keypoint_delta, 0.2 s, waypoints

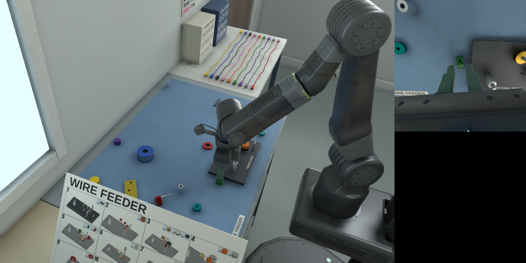R 130 775 733, 0 100 0, 27 0 96, 21. Base. Camera 1688, 4 64 77, 100 -7 0

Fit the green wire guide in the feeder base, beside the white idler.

R499506500 B500500500
